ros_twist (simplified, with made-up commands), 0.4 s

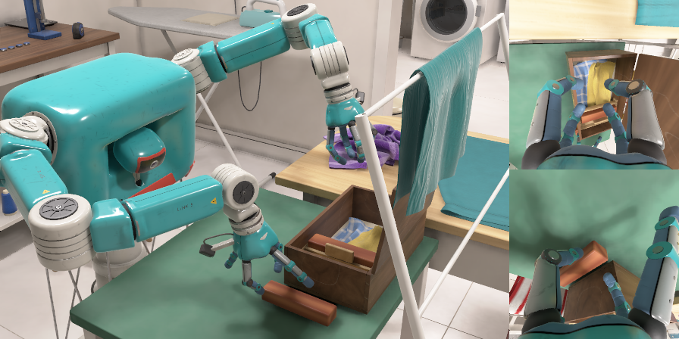R 538 -128 50, 21 20 -96, 4 98 22, 46, tips 0 -30 123, 96 0 109, 0 30 123, -96 0 109. L 565 195 187, 35 -2 -94, 68 70 24, 44, tips 0 29 123, 29 0 123, 0 -29 123, -29 0 123. Base. Camera 1025 -934 737, -48 76 -44, 85 53 -1

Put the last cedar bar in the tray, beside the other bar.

right_twist: {linear: {x: 0.014, y: 0.012, z: -0.054}, angular: {x: 0.00, y: -0.01, z: 0.01}}
right_gripper: {position: 0.046}
right_thumb: {thumb_x: 0.000, thumb_y: 0.000, thumb_z: 0.000}
right_index: {index_x: 0.000, index_y: 0.000, index_z: 0.000}
right_middle: {middle_x: 0.000, middle_y: 0.000, middle_z: 0.000}
right_ring: {ring_x: 0.000, ring_y: 0.000, ring_z: 0.000}
left_twist: {linear: {x: 0.000, y: 0.000, z: 0.000}, angular: {x: 0.00, y: 0.00, z: 0.00}}
left_gripper: {position: 0.044}
left_thumb: {thumb_x: 0.000, thumb_y: 0.000, thumb_z: 0.000}
left_index: {index_x: 0.000, index_y: 0.000, index_z: 0.000}
left_middle: {middle_x: 0.000, middle_y: 0.000, middle_z: 0.000}
left_ring: {ring_x: 0.000, ring_y: 0.000, ring_z: 0.000}
cmd_vel: {linear: {x: 0.000, y: 0.000}, angular: {z: 0.000}}
